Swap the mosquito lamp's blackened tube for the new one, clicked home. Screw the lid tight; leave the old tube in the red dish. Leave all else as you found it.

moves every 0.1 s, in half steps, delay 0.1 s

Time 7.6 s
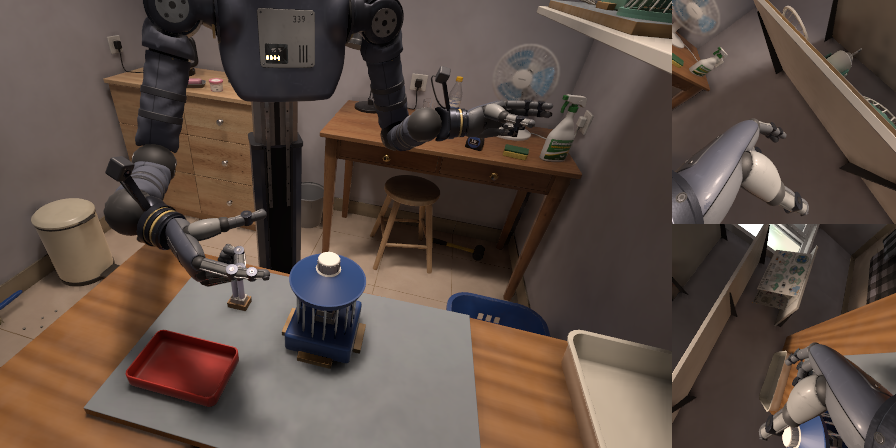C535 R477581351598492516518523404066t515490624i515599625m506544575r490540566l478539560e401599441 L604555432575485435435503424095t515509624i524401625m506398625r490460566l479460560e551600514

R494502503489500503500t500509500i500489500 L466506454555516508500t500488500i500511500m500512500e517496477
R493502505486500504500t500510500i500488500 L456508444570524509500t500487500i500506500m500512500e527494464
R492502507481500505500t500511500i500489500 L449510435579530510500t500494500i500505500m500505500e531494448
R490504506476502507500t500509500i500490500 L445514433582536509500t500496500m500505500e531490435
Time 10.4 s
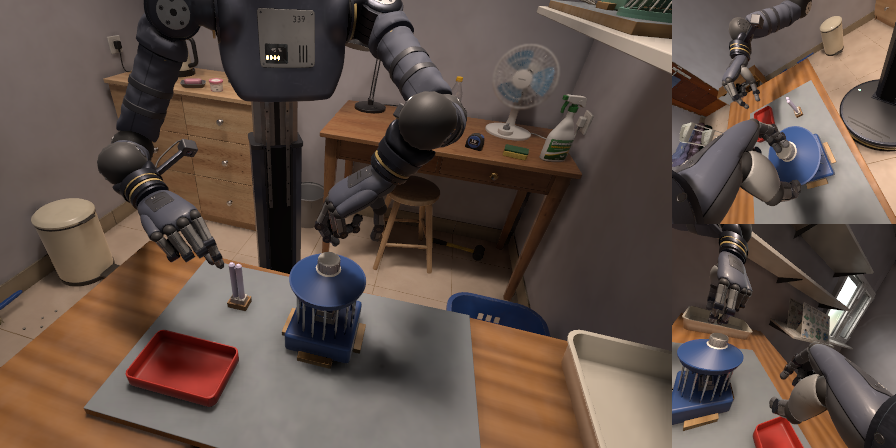C535 R456599362550584479551452428017t515524625i516569626m506544575r490540566l479539559e383597454 L511592371513599504599488488051t515486624i524420625m506421625r490460567l479460559e557558433

R497508505503502515500 L473510494498530512500e471488482
R498504504501502510500 L482508499500520509500
R499502502501502507500 L488506500499516506500
R499502502502502505500 L488504498499514506500
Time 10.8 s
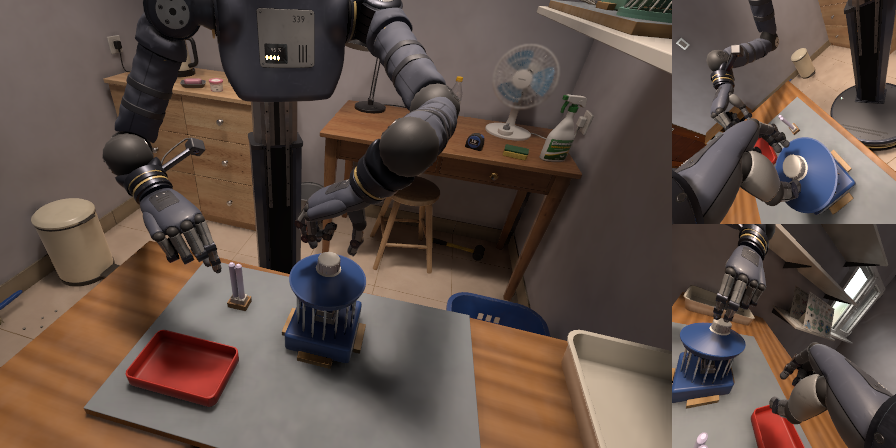C535 R454601363539590480555460427017t515524625i516569626m506544575r490540566l479539559e383596453 L504594370504600501592497461051t515486624i524420625m506421625r490460567l479460559e550554429

R500502500503502504500 L488504498499512506500
L494502499
L500500500500502500500
hold
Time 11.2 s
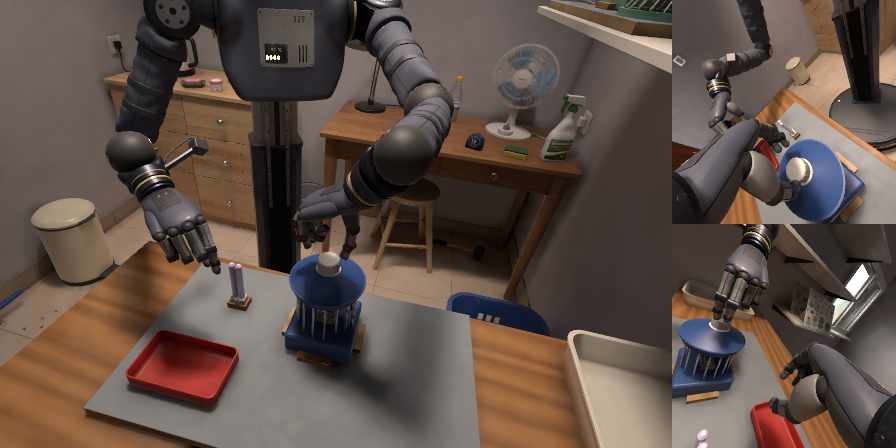C535 R454602363536591481555462426017t515524625i516569626m506544575r490540566l479539559e384597452 L501595369500600500589500454051t515486624i524420625m506421625r490460567l479460559e547554428

hold
L501512498t500494500i500505500m500504500
L504522497500498500500
L504526497i500505500m500504500
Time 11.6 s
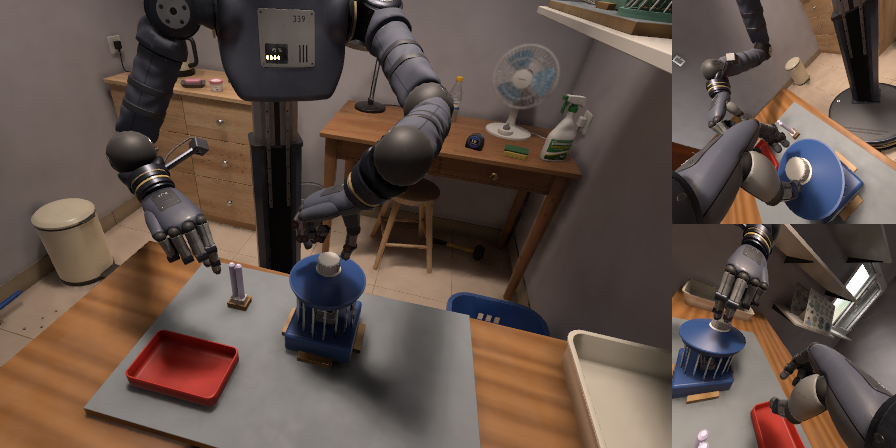C535 R454602363536591481555462426017t515524625i516569626m506544575r490540566l479539559e384597452 L502596369500600500588500453049t515485624i524421625m506421625r490460567l479460559e547554427

L504524497t500496500i500505500m500504500
L500520500t500496500i500505500m500504500
L500518500t500496500i500505500m500504500
Lt500501500i500505500m500504500
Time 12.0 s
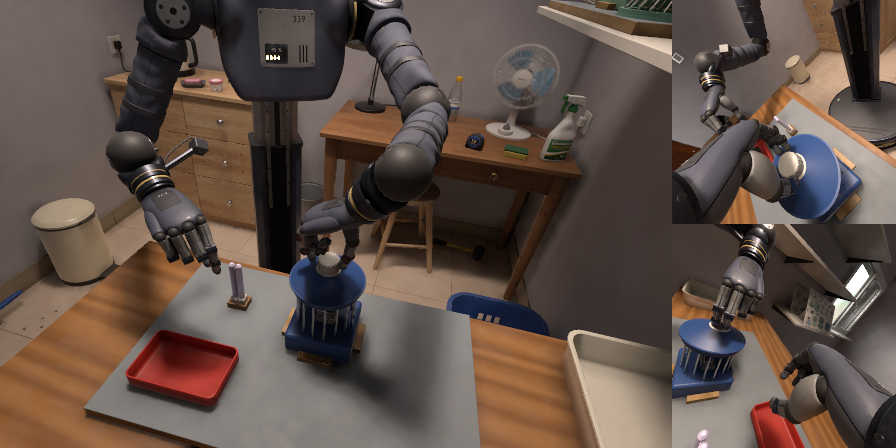C535 R454602363536591481555462426017t515524625i516569626m506544575r490540566l479539559e384597452 L502601369500600500589500454037t515480624i524428625m506427625r490460567l479460559e546555428

Li500505500m500504500
Li500499500m500504500
Li500499500m500504501
Lm500504500
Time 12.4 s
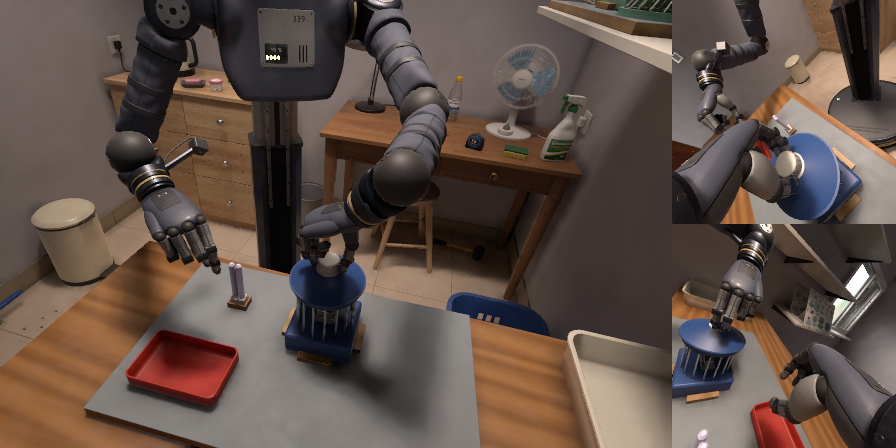C535 R454602363536591481555462426017t515524625i516569626m506544575r490540566l479539559e384596452 L502603369500600500589500454035t515481625i524431626m506432625r490460567l479460559e546556428

R500500500 Lt500493499i499504499m500502499r500500499
Lt501485497i499508498m500505497r500500497l500500498
Lt501484497i499508498m500506497l501500497
Lt501483496i499509498m500508497r500500497
Lt501480496i499511498m500509497r500500497l501499498
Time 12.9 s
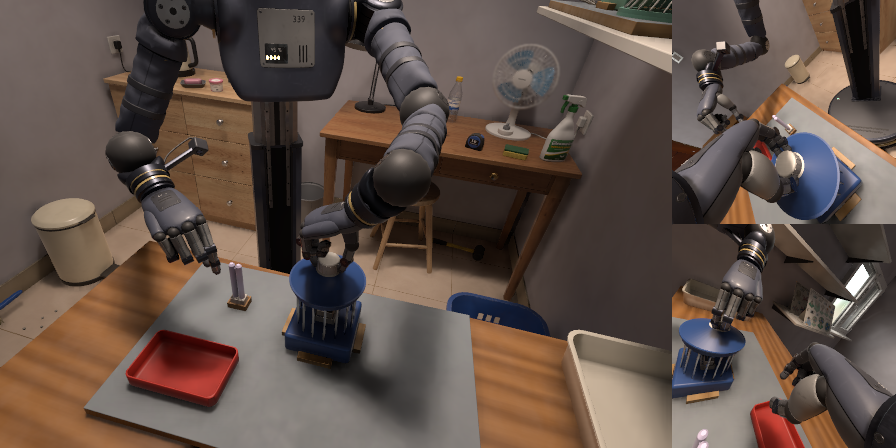C535 R454602363536591481555462426017t515524625i516569626m506544575r490540566l479539559e384596452 L502603369500600500589500454031t515478624i524432625m506433625r490460564l479460557e546556428

Lt501479494i499511497m499510496r500500497l500500498
Lr500500497l500500498
Lr500500497l500500498
L500500500500490500500t501479495i498511497l500499498
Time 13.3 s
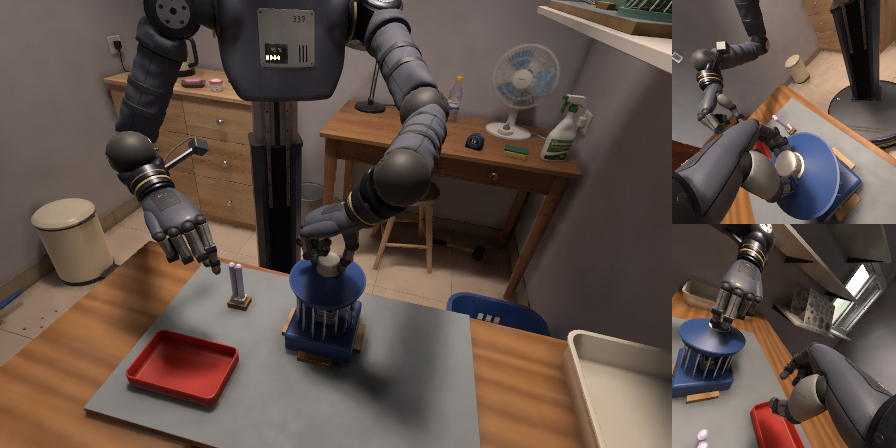C535 R454602363536591481555462426017t515524625i516569626m506544575r490540566l479539559e384596452 L502603369500600500589500454030t515478624i524433625m506433625r490460561l479460555e546556428

L500500500500478500500m500509497r500499497l500499498
L500500500500462500500
L498500499500446500500t504476494i498512497m500511496l500499498
L499500497500422500500t507473492i498513496m500513495r499499499
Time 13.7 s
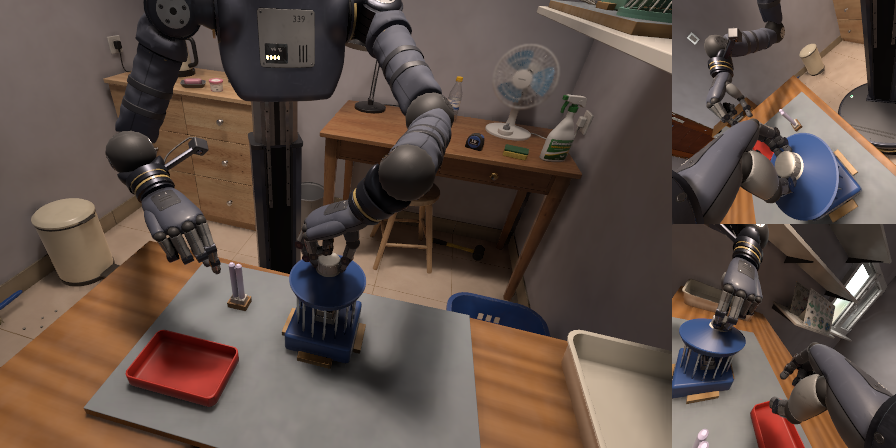C535 R454602363536591481555462426017t515524625i516569626m506544575r490540566l479539559e384596452 L502603369500600501597500474030t511478624i524434625m506432625r490459558l478459553e550559431

L500500496498404499500t509470490i498514495m499515494
L502500496497396501500t509470490r500499499
L501500498499396502500i497514496m499514495r500499499
L500500500502396501500m500513495
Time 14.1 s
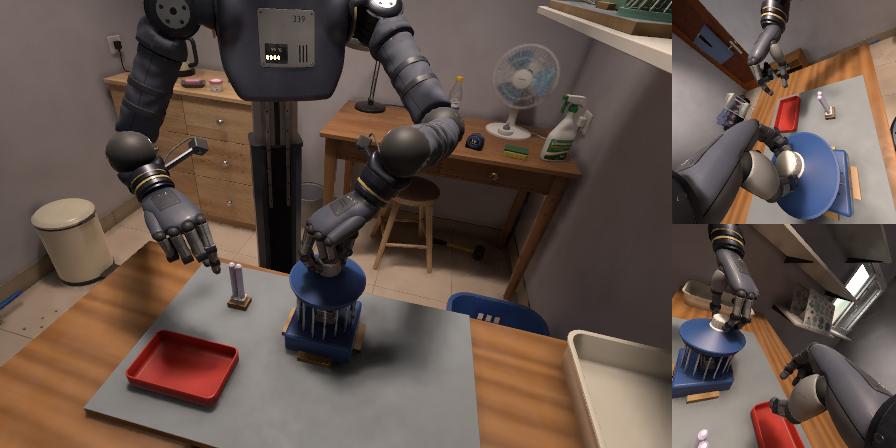C535 R454602363536591481555462426017t515524625i516569626m506544575r490540566l479539559e384596452 L502603368501600500590500544029t515477624i524433625m506433625r490458557l478458551e561569443

L500500500500396500500
L498500499500396500500t503471491i498517495r500499499
L498500499500394500500
L501500498500394500500
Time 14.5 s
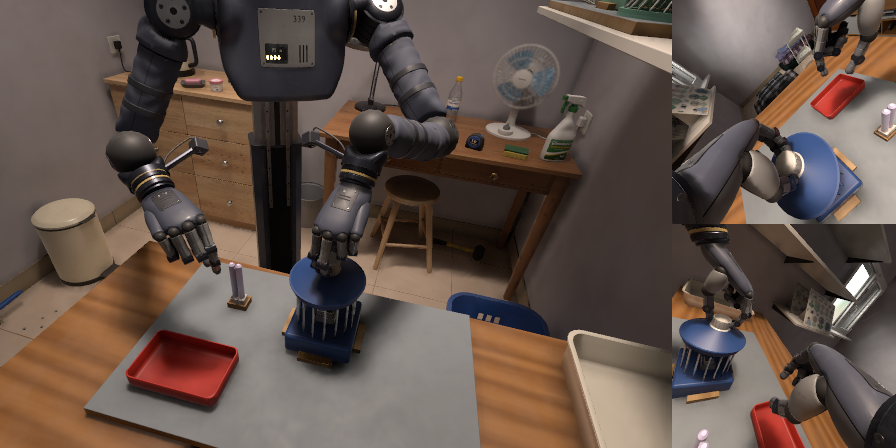C535 R454602363536591481555462426017t515524625i516569626m506544575r490540566l479539559e384596452 L503602368500600500532500595029t516477624i524433625m506433625r490457556l478458551e562576450

L501500498500398500500
L501500498501412498500
L500500500501432498500e444502478
L500500500501462498500
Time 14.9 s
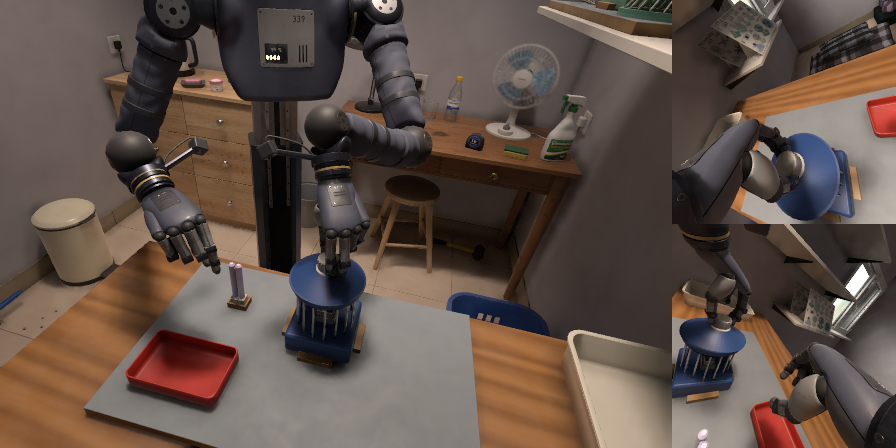C535 R454602363536591481555462426017t515524625i516569626m506544575r490540566l479539559e384596452 L503602368499600499464500593029t515478624i524433625m506434625r490457556l478458551e548582448

hold
hold
L500500500503498499500t503477494i498512497m500510497
L500500500502496501500t501492499i499504499m500503499
